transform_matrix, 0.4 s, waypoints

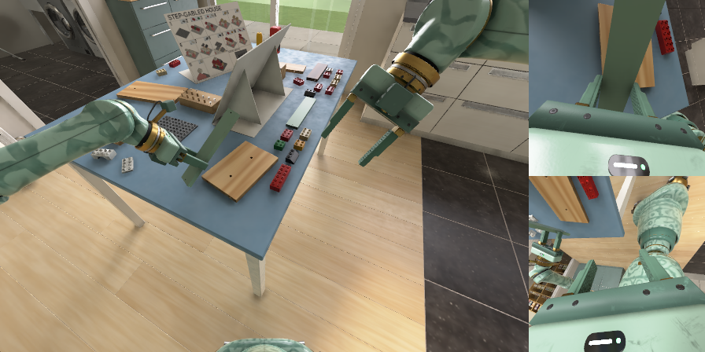R 469 -152 236, -25 52 -82, -49 -79 -36, 76. L 577 183 87, 26 -54 -80, -78 -60 16, 49. Base. Head 0 50. Camera 189 0 482, 64 0 -77, 0 -100 0
right matrix: 0.837 -0.489 -0.247 0.469 -0.310 -0.794 0.523 -0.152 -0.452 -0.361 -0.816 0.236; gripper: 0.076
left matrix: 0.564 -0.784 0.259 0.577 -0.585 -0.601 -0.544 0.183 0.583 0.155 -0.798 0.087; gripper: 0.049
base: 0.000 0.000 0.000
head: -0.001 0.874

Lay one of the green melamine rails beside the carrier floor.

right matrix: 0.581 -0.735 -0.351 0.502 -0.285 -0.587 0.758 -0.106 -0.763 -0.340 -0.550 0.218
left matrix: 0.316 -0.873 0.372 0.549 -0.363 -0.473 -0.803 0.122 0.877 0.119 -0.466 0.113; gripper: 0.039
